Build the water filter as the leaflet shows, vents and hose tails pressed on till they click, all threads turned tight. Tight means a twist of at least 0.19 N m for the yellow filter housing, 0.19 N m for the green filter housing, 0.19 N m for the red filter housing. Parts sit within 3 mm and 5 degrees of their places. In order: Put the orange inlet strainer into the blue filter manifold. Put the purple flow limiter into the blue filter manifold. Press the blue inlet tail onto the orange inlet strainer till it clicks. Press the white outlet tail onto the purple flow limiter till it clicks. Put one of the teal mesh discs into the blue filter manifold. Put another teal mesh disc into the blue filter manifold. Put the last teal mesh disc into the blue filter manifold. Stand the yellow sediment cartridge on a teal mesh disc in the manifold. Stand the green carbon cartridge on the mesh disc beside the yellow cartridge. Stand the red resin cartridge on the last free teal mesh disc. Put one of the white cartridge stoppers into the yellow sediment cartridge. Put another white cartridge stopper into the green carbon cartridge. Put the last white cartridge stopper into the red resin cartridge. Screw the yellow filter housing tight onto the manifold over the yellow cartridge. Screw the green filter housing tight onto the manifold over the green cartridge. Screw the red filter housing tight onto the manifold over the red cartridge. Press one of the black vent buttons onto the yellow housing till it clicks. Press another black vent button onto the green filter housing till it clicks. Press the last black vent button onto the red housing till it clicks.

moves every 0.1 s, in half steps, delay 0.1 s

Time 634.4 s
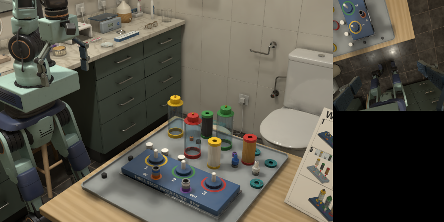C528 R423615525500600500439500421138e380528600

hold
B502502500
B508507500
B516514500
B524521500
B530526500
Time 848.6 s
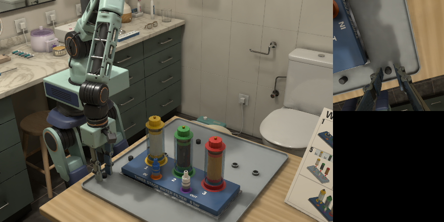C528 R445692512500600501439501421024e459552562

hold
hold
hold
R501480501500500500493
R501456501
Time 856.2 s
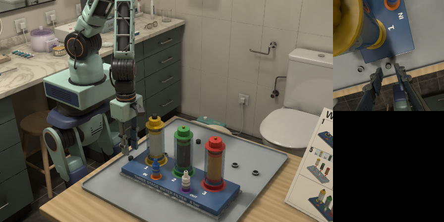C528 R465684536500600501439501421033e462542585

hold
hold
R501512499
R501526499
R500530500
R500526500
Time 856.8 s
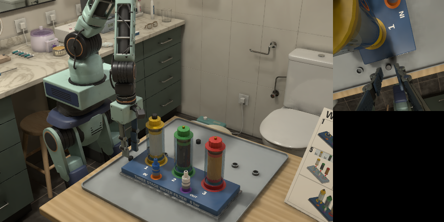C528 R465687536500600501439501421033e463543583

R499520501
R499516499
R500510500
R500506500
hold
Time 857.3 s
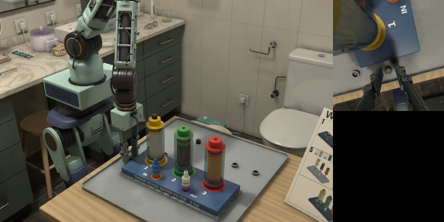C528 R465692536500600501439501421033e464546579

hold
R500498500499500501481
hold
hold
hold
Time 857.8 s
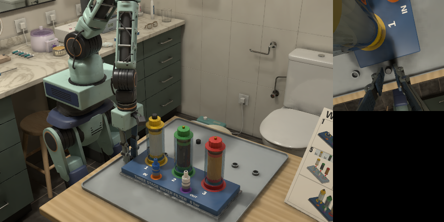C528 R465692536500600500439500421021e465546580

hold
hold
R500478500500500500491
R500454500
R501428501e478466552
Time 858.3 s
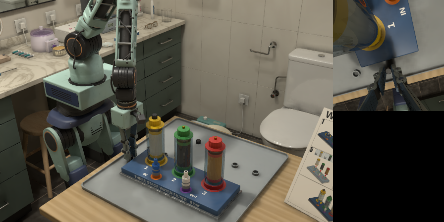C528 R465689536500600500439500421017e464545581

R503412500e468462562
R506402497e456460561
R507398496e446464554
R511396495503500500500e442468547
R516396490
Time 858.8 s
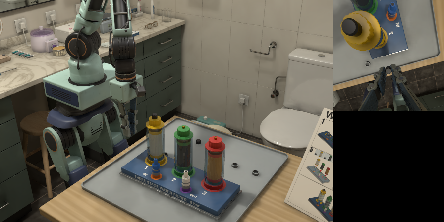C528 R466664535500600500439500421016e453534596

R523398484
R534402478
R553422466
R569444456
R585466447
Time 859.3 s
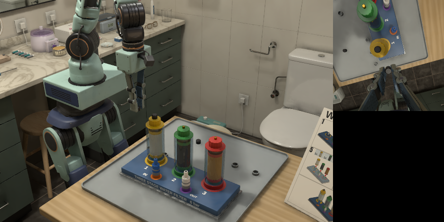C528 R476639529500600501439500421016e444530602

R590484444e587540469
R592492443e584546464
R592496443e573550458
R580500448e557548459
R566502456e545542463
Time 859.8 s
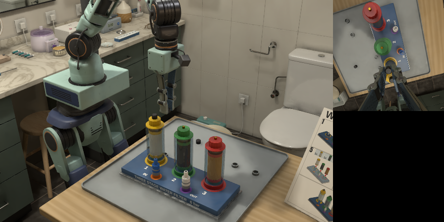C528 R500635514499600501439500421016e465541593

R549506467
R533510480
R517510489
R507506496
hold
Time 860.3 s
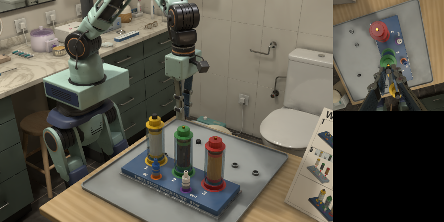C528 R510637508500600501439501421016e473550585

hold
hold
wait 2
R500512500
R500524500
R500526500
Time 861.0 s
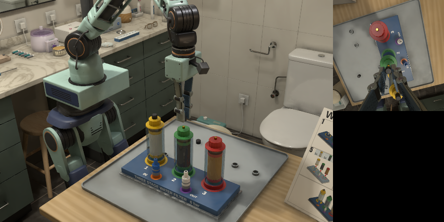C528 R510639508500600501439501421016e474550585

R500518500
R500516500
R500516500
R500518500
R500522500
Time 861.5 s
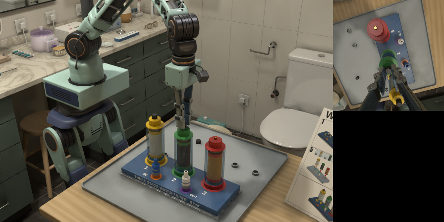C528 R510644508500600501439501421016e475551584

R500524500
R500532500
R500534500
hold
hold
R500522500
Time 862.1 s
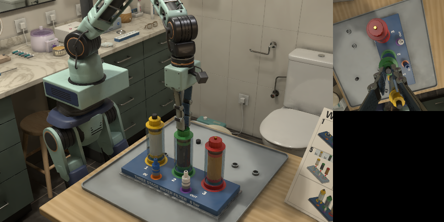C528 R510645508501600500439500421016e475551584

R500512500500500503500
R500504500
R500498500
R500496500
R500494500
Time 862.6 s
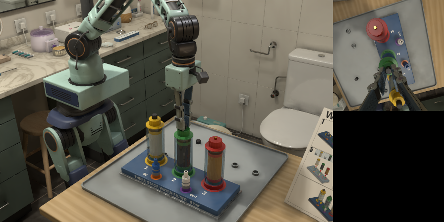C528 R510645508500600500439500421016e475551585

hold
hold
R500494500501500499513
hold
hold
hold
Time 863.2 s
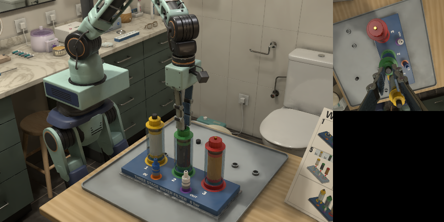C528 R510644508500600500439500421025e475551585

R500502500
hold
hold
hold
R500478500
R500458506
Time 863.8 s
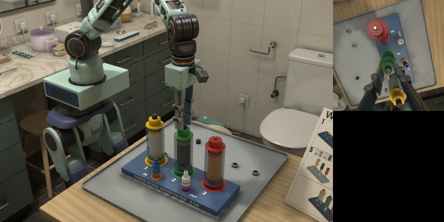C528 R510642508500600501439500421029e474550585

R509456530e492482530
R518474560500500500503
R525506578
R525536587
R526554588
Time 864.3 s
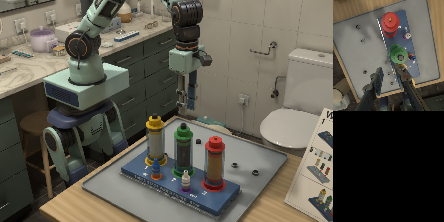C528 R514640524500600500439500421032e471545596

R526558585
R524564583e510504543
R525568581
R524568577
R521572574
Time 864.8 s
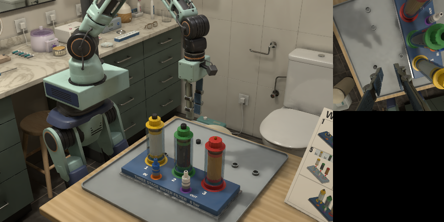C528 R520655544500600500439500421032e473545606

R520578567
R518584560
R515580547
R509572533e532530508
R505554517
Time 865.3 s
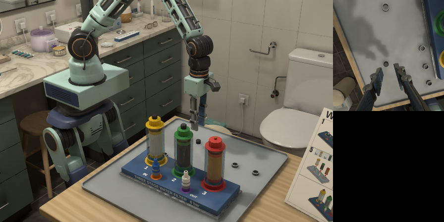C528 R525676560500600500439500421032e480550611

R503538509
R500522503
R500510500
hold
hold
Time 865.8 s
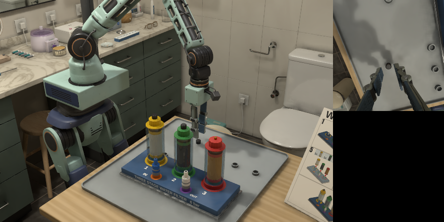C528 R525684561500600500439500421032e484554611

hold
R500514500
R500526500
R501530499
R501526499
R500522500
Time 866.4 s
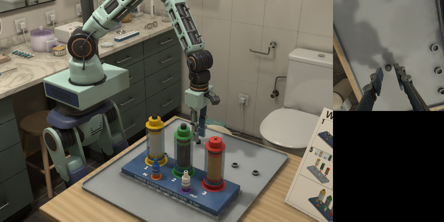C528 R525688561500600500439500421032e486557610

R500516500
R500508500
R500506500
hold
hold
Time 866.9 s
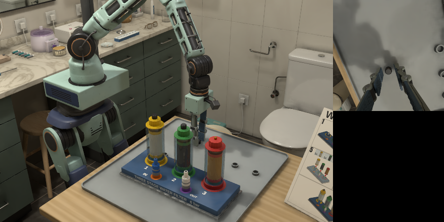C528 R525692561500600500439500421032e488559609

R500498500500500500481
hold
hold
hold
hold
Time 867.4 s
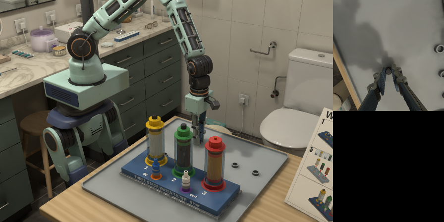C528 R525692561500600500439500421017e488559609

hold
R500480497500500500491
R500458489
R502442468
R505438445e489488486
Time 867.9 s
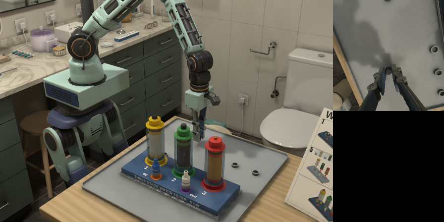C528 R525686560500600500439500421017e486556609

R507434429e493494479
R507432424
R506432422
R505430421
R507434424
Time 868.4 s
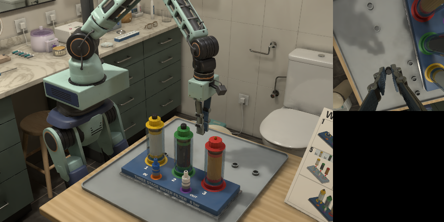C528 R527668540500600500439500421017e483554602

R507434424
R507434421
R506434420500500500500
R507434418
R507438421
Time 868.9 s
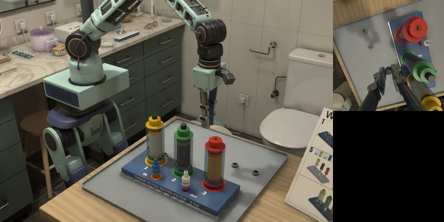C528 R529648517499600501439500421017e482557587

R507440418
R509444417
R507458421
R507474429
R505496451
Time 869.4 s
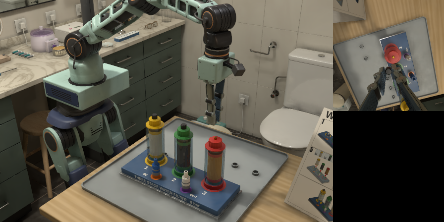C528 R531635497499600501439500421017e482566571

R505514470
R505516487
R502510496
hold
hold
